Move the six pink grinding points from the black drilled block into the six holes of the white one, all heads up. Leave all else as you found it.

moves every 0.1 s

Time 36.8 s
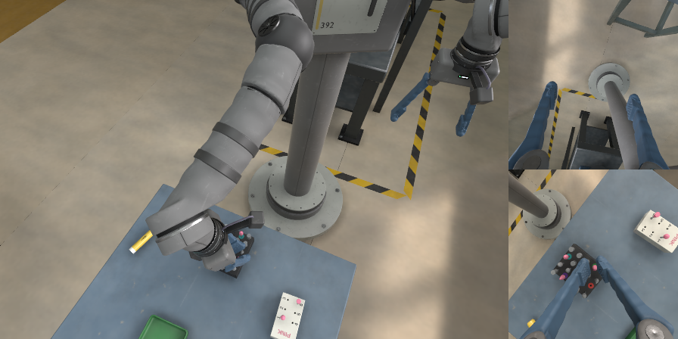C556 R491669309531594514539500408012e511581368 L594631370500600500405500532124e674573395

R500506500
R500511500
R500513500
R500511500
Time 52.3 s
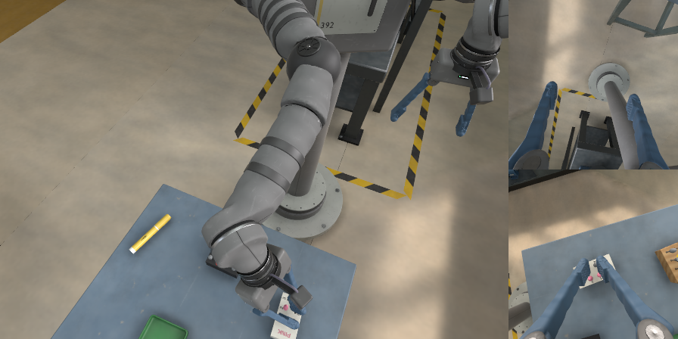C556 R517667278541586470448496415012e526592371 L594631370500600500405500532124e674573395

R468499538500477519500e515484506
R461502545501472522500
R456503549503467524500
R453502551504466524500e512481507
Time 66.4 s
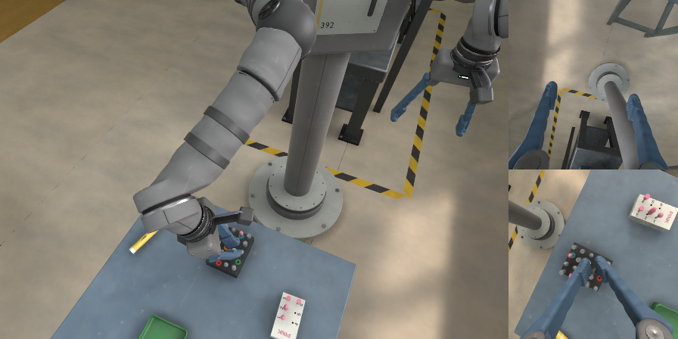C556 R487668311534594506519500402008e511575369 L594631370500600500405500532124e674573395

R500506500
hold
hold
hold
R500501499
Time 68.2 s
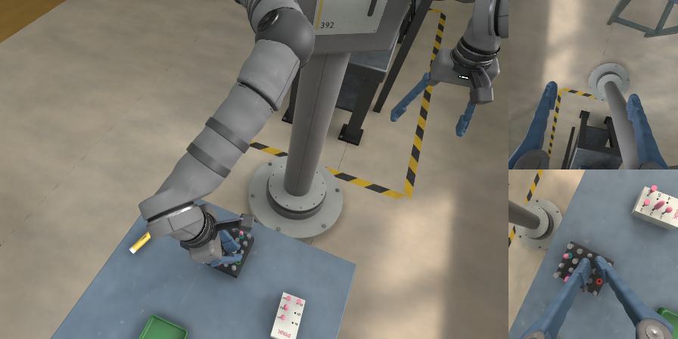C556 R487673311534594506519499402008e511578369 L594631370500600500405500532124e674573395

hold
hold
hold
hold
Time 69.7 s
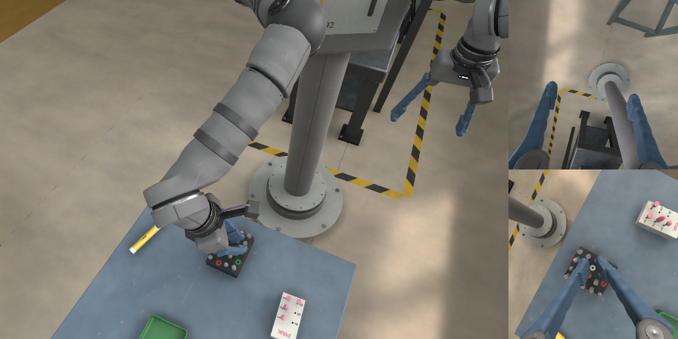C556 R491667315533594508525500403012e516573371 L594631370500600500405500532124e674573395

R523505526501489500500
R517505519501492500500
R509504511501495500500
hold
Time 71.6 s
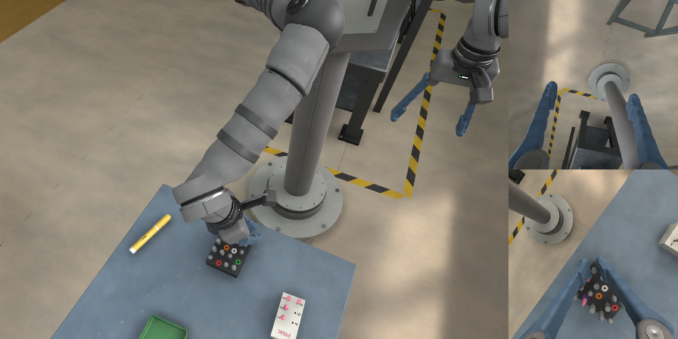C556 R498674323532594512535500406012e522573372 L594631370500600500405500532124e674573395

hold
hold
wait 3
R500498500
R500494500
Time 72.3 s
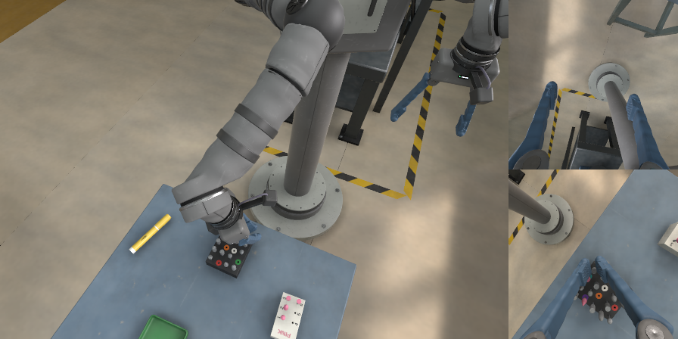C556 R498674323532594512535500406009e522573372 L594631370500600500405500532124e674573395

R500488500
R500482500
R500476500
R500472500
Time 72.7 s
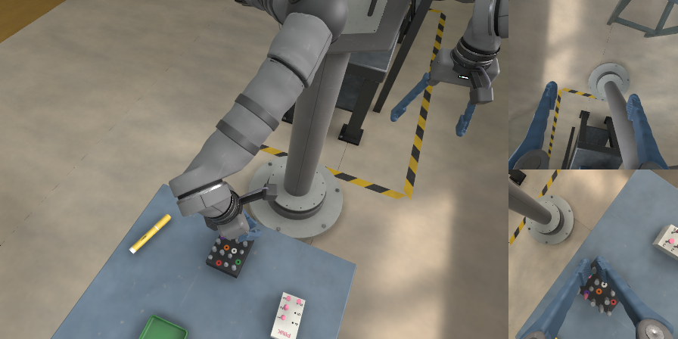C556 R497668323532594512535500406009e523570373 L594631370500600500405500532124e674573395

R498473499
R495477498500500500500
R487484495
R480491492e480496496
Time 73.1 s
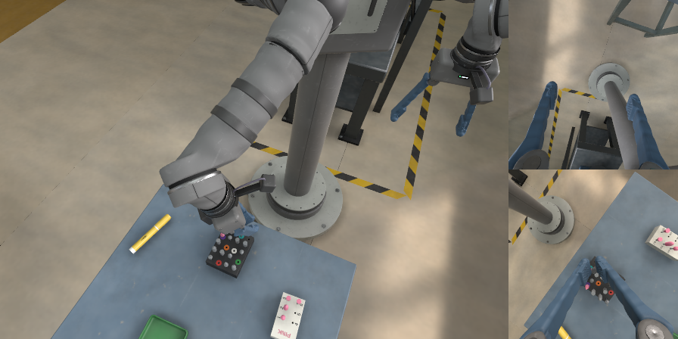C556 R495660322532594512535500406009e522565374 L594631370500600500405500532124e674573395

R474497490
R472502489
R476508491
R482514493
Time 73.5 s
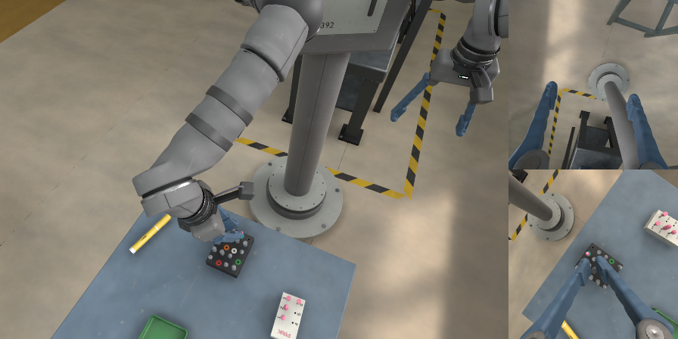C556 R486661319532594513535500406009e513567372 L594631370500600500405500532124e674573395

R489519496e494517494
R495521499e502520495
R499517499e506517497
R500512500
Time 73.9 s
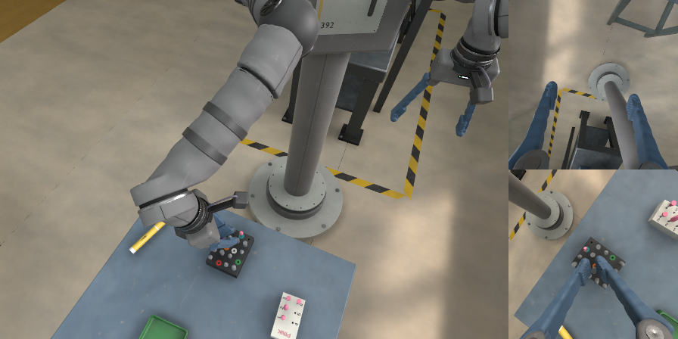C556 R484667318532594512535500406009e512573370 L594631370500600500405500532124e674573395

R500506500
R500503500
hold
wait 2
R500501500
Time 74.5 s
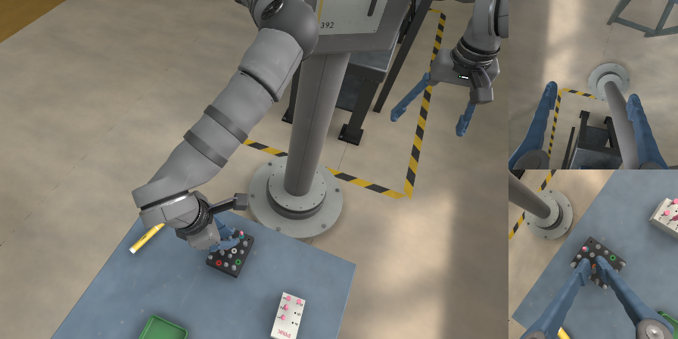C556 R484668318532594512535500406009e512575370 L594631370500600500405500532124e674573395

R500503500
R500505500
R500506500
hold
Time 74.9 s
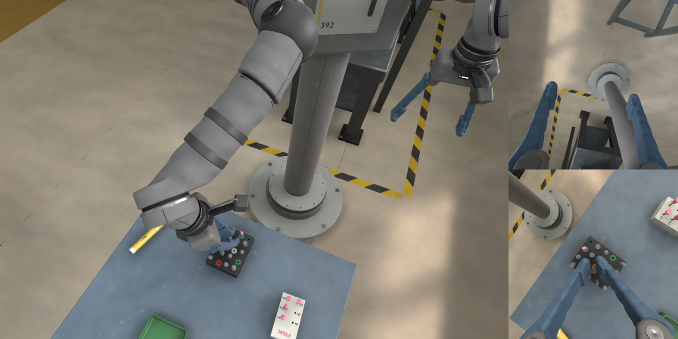C556 R484670318532594512535500406009e512576369 L594631370500600500405500532124e674573395

hold
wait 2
R500504500
R500507500
R500509500
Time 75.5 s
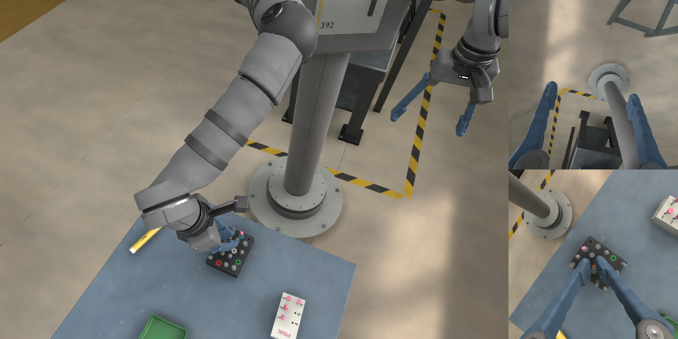C556 R484671318532594512535500406009e512577369 L594631370500600500405500532124e674573395

R500508500499500500503
R501505500
hold
R500501500
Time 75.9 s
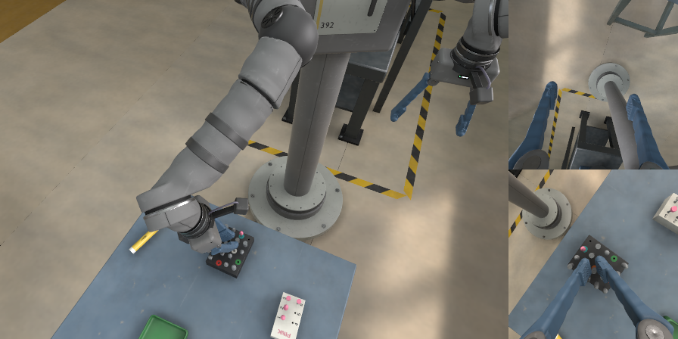C556 R484673318532594511535499406009e512578369 L594631370500600500405500532124e674573395

hold
hold
R500500500
hold
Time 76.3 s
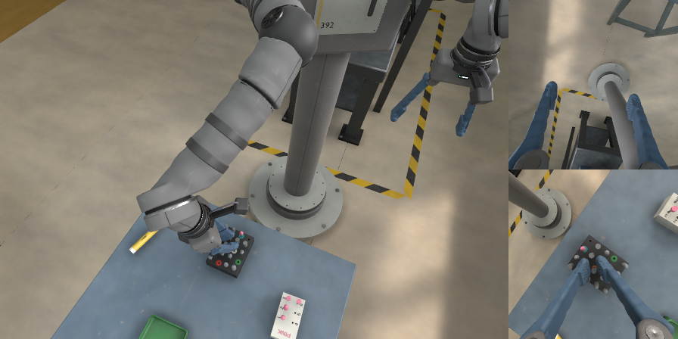C556 R484673318532594511535499406012e512578369 L594631370500600500405500532124e674573395

hold
R500497500
R500494500
R501488501501500500500
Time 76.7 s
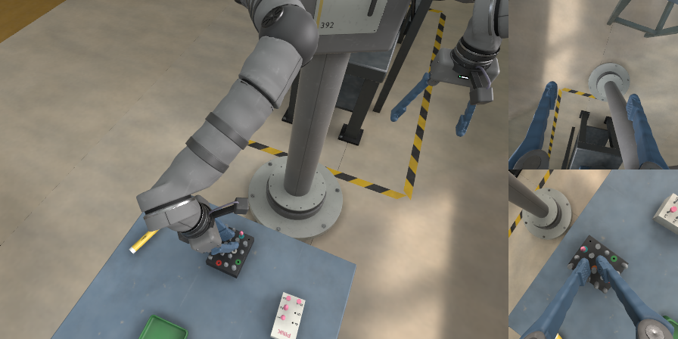C556 R484673318532594511535499406012e512577369 L594631370500600500405500532124e674573395

R502484502501500499500
R507483505502500495500
R512486510504500491500
R517494514505500487500
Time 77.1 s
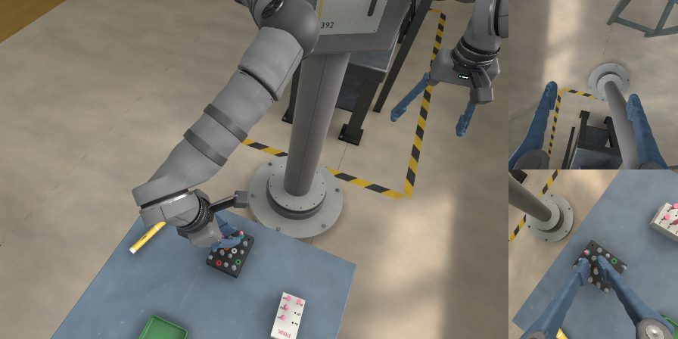C556 R486668320536592513535500406012e512574370 L594631370500600500405500532124e674573395

R519500516506500486500e490506497
R517505515505500487500e494512496
R512506511504500490500e497514497
R507504506
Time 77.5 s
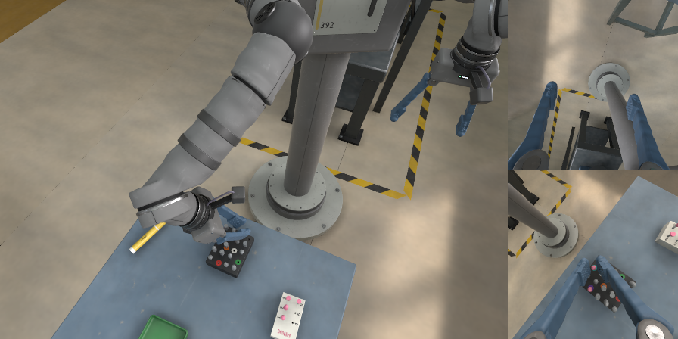C556 R492668324549585518535500406012e510576369 L594631370500600500405500532124e674573395

hold
hold
hold
R500503500
R500507500
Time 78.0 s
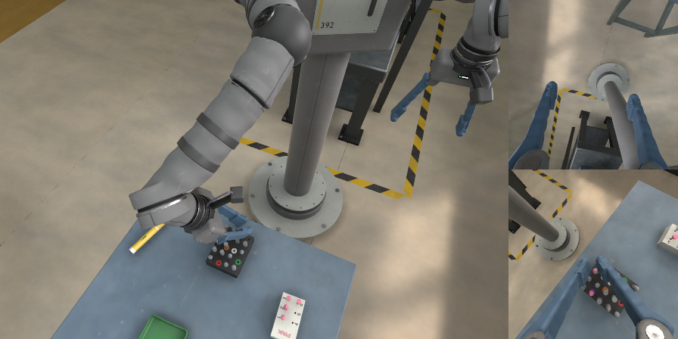C556 R493669325551584519535500406012e509577369 L594631370500600500405500532124e674573395

R500513500
R500516499e500516497
R500514500e502517498
R500509500e504514498
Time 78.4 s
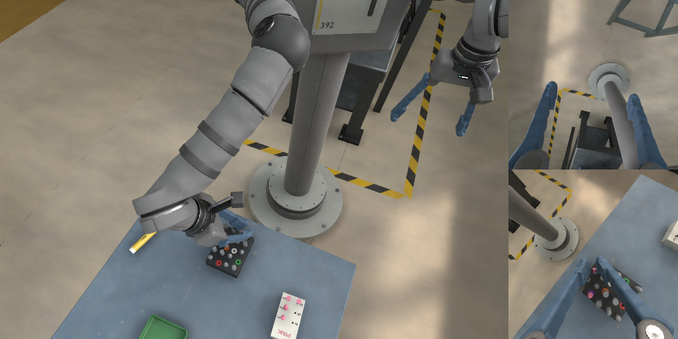C556 R493673325551584519535500406012e509582368 L594631370500600500405500532124e674573395

R500504500500500500500e503508499
hold
hold
R500500500500500500497
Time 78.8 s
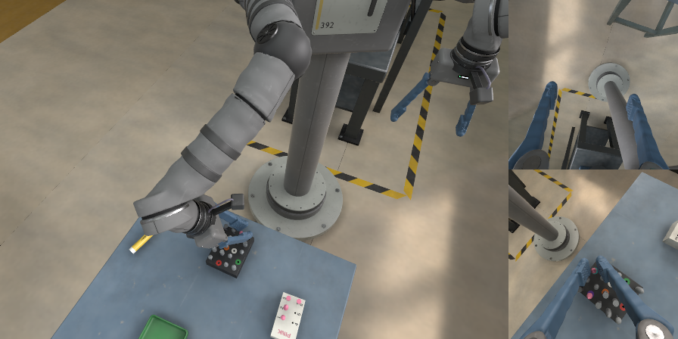C556 R493674325551584520535500406012e510584368 L594631370500600500405500532124e674573395

hold
hold
hold
R500500500500500500497
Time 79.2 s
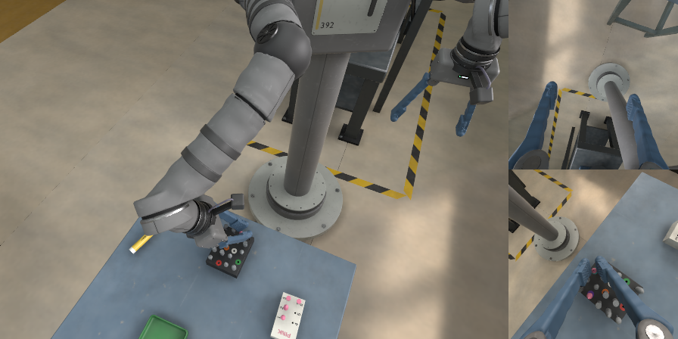C556 R493674325551584520535500406008e510584368 L594631370500600500405500532124e674573395

hold
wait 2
R500497500
R500494500
R500488500
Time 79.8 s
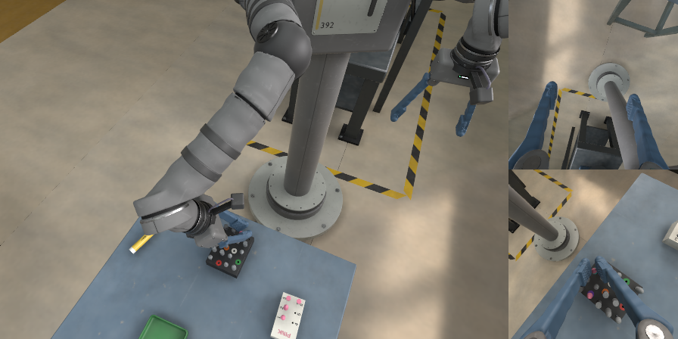C556 R493674325551584519535500406008e510583368 L594631370500600500405500532124e674573395

R500482500
R500475500
R500470499
R503471495500502500500
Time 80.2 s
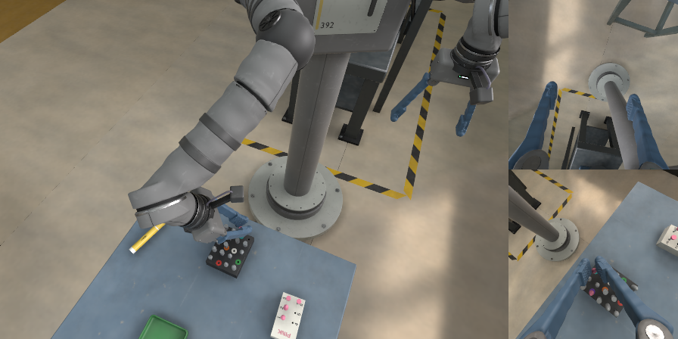C556 R493666325551584519535500406008e511578369 L594631370500600500405500532124e674573395

R506475490500506500500
R511482481500511500500
R516488472501516500500
R522494461500521500500
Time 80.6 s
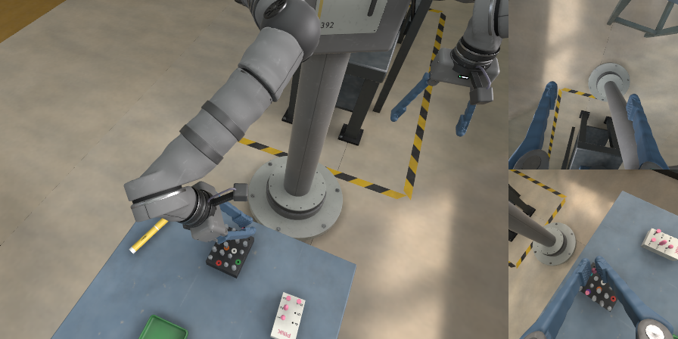C556 R496659319552584514525500403008e513575370 L594631370500600500405500532124e674573395

R527498452500526500500
R530500447499529500500
R531500444499531499500e517519501
R531500443499532499500e518517502
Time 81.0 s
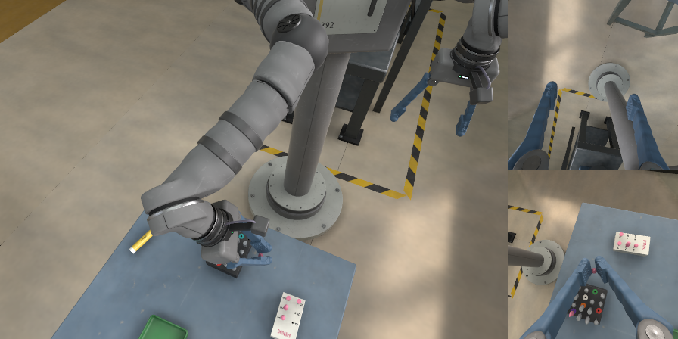C556 R505659303554584498494501400008e518582369 L594631370500600500405500532124e674573395

R531500443499533499500e518516502
R529500446499531500500
R527500450499529500500
R522502458498524500500
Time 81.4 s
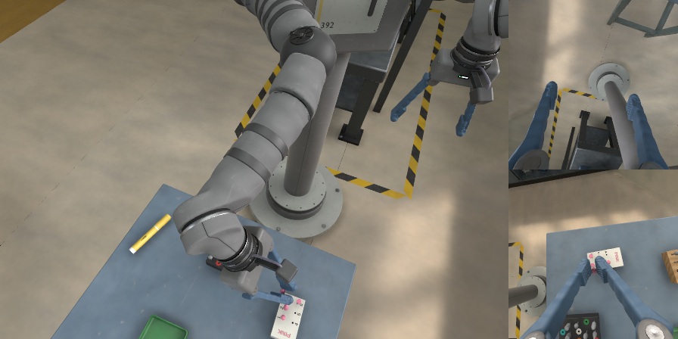C556 R515658284550584479459502409008e522588370 L594631370500600500405500532124e674573395

R517505467498519500500
R511512478498513500500
R506517486499508500500
R502522493
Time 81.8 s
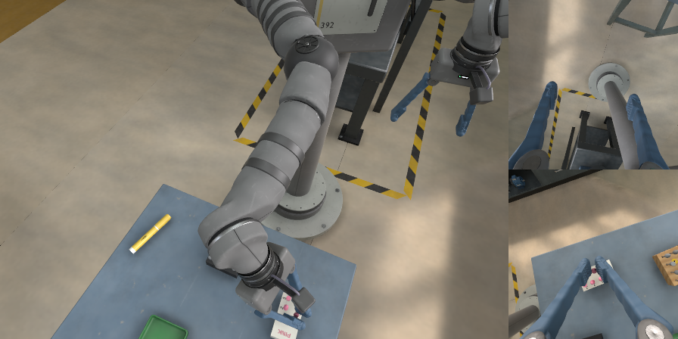C556 R520662275545584470444501417008e524592370 L594631370500600500405500532124e674573395

R500521497
R499518499
R500512500
R500506500
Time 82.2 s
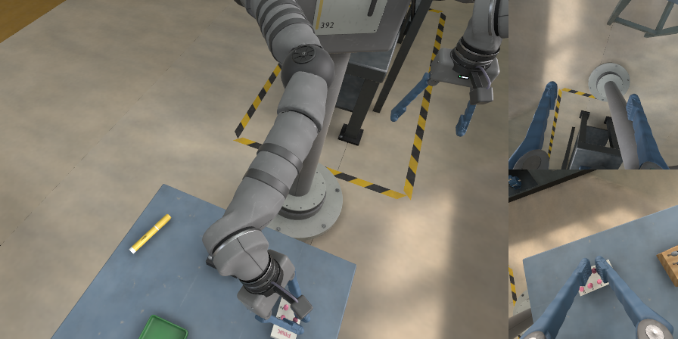C556 R520668275545584469443501418008e523596370 L594631370500600500405500532124e674573395

hold
hold
R500501500
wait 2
R500501500
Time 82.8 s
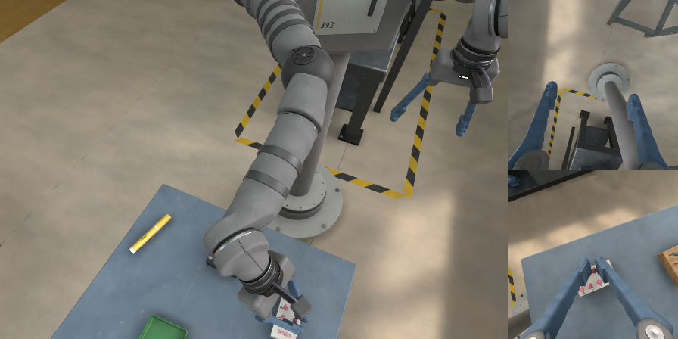C556 R520669275545584469443500418008e523596370 L594631370500600500405500532124e674573395

R500502501
R499504501500501500500
R500505501
R500506500
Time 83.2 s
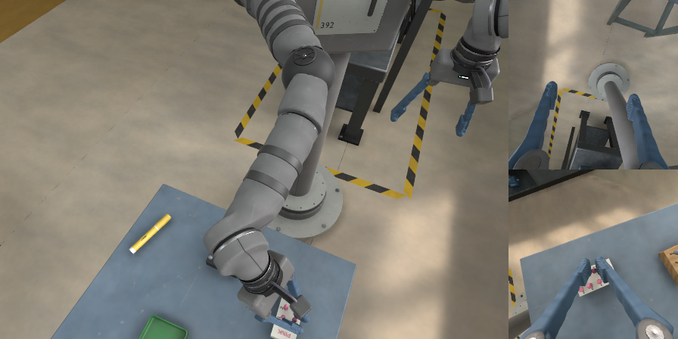C556 R520670275545584469442500419008e524597370 L594631370500600500405500532124e674573395

R500505500
R500504500
hold
hold
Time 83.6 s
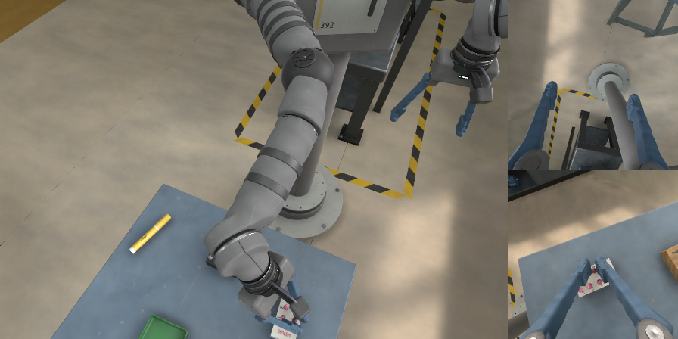C556 R520671275545584469442500419008e523597370 L594631370500600500405500532124e674573395

hold
R500504500
R500507500
R500509500
R500508500500500500504
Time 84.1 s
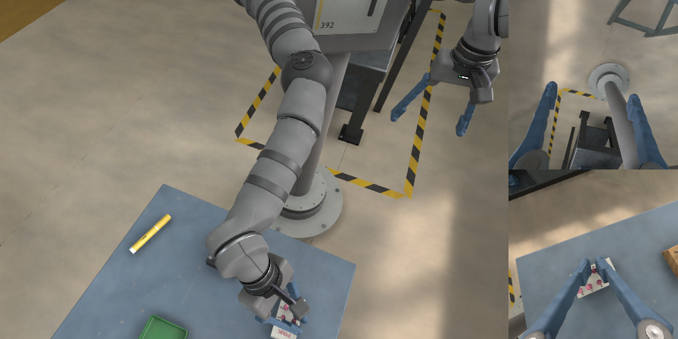C556 R520673275545584469442500419008e523599370 L594631370500600500405500532124e674573395

hold
R500503500
hold
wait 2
R500497500
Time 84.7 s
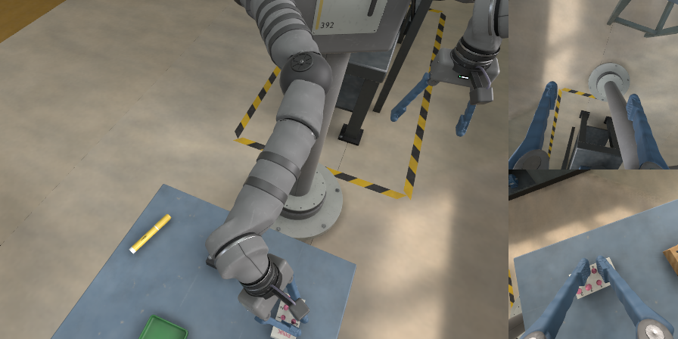C556 R520674275545584469442500419012e523599370 L594631370500600500405500532124e674573395

R500494500
R500488500
R499483501500499500500
R496481505500497501500
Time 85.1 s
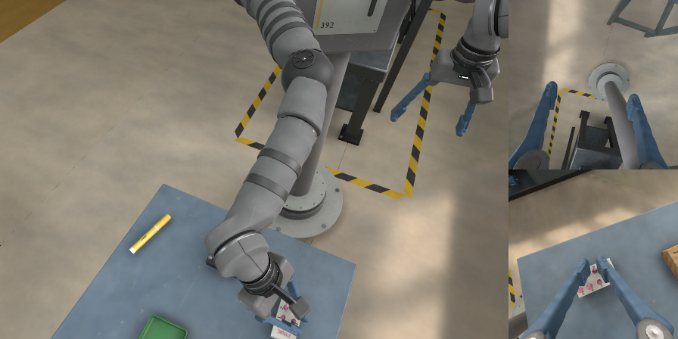C556 R520671275545584469442500418012e523598370 L594631370500600500405500532124e674573395

R492481509500494502500
R487487517501489503500
R481492524501484503500
R473497532502479503500e486489496
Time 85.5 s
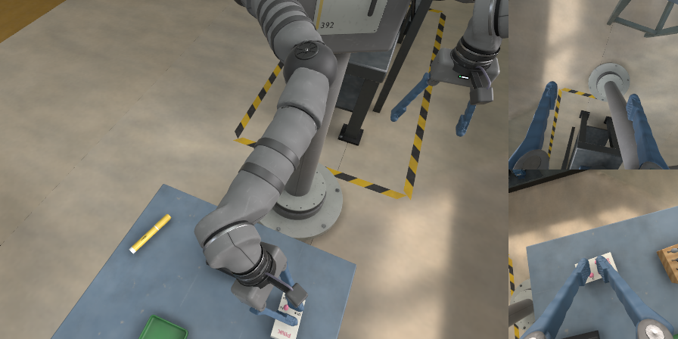C556 R516666280545585474451499413012e524594370 L594631370500600500405500532124e674573395

R468499539502475503500
R465500543502471503500
R463500545502470502500
R462500546502469500500
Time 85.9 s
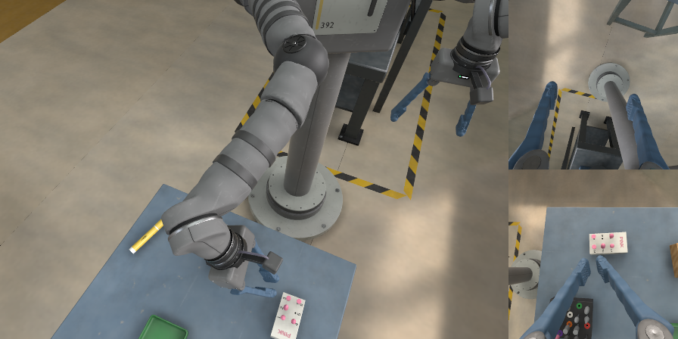C556 R505666293548587489480499402012e518590369 L594631370500600500405500532124e674573395

R461500546502469499500
R463500545502470498500
R465501543502472497500
R469504537502476496500
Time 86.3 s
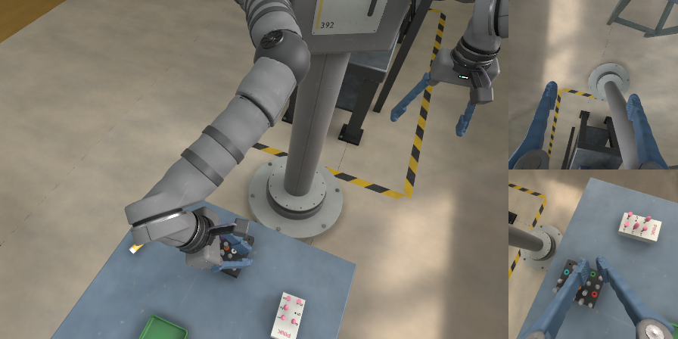C556 R492666309550586507515500401012e509587367 L594631370500600500405500532124e674573395

R474506531501480496500
R482508522501485497500
R488507515501490498500
hold
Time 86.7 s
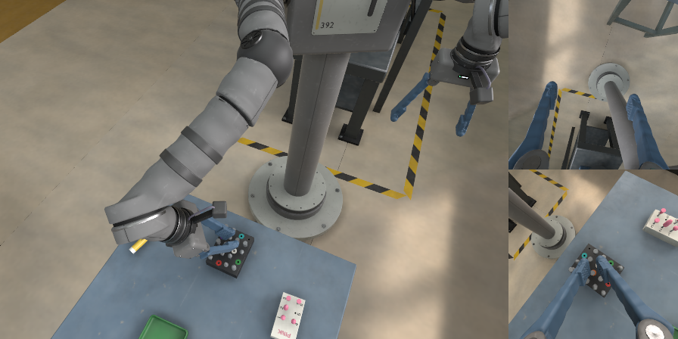C556 R485668317551584518534500406012e502587367 L594631370500600500405500532124e674573395

hold
R499500501500499500500
hold
R500500500
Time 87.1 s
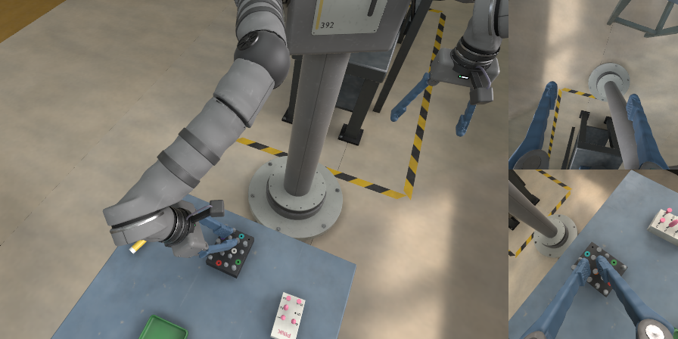C556 R484668318551584519536500407012e502587367 L594631370500600500405500532124e674573395

R500501500
R500503500
R500506500
R500510500
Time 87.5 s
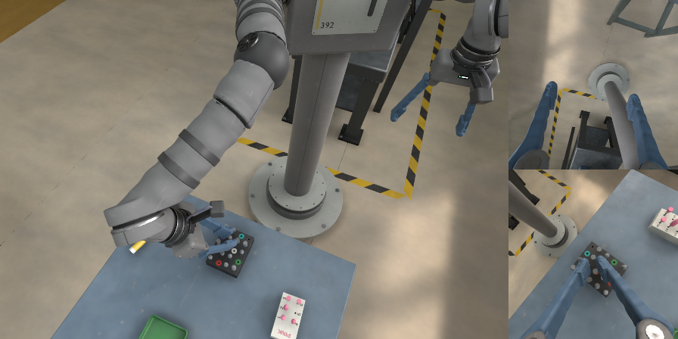C556 R484670318551584519536500407012e501588367 L594631370500600500405500532124e674573395

R500513500
R500512499
R500508499500501500500
R500504500
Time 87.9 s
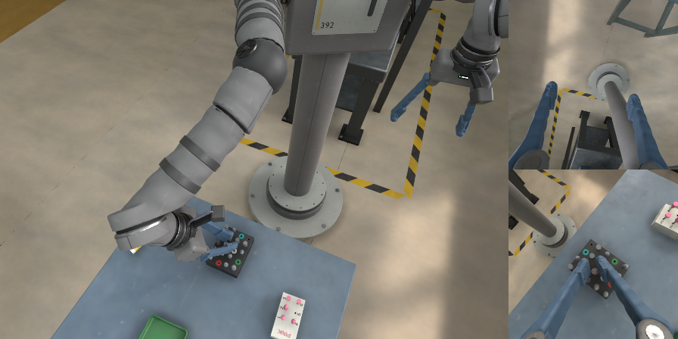C556 R484673318551584519536500407012e501590367 L594631370500600500405500532124e674573395

hold
hold
R500500500500500500497
hold
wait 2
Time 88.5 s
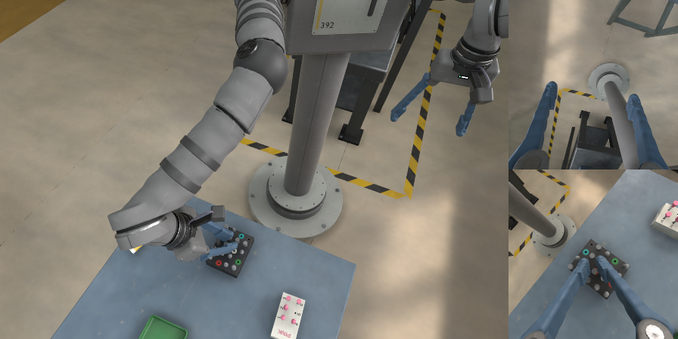C556 R484673318551584519535500406012e501591367 L594631370500600500405500532124e674573395

hold
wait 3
R500497500
R500494500e498493500
R500487500
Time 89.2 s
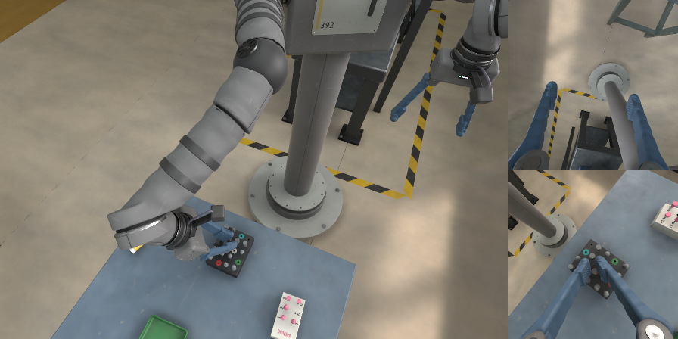C556 R484673318551584519535500406009e501590367 L594631370500600500405500532124e674573395

R500482500
R500476500
R501473500
R504474501501499500500
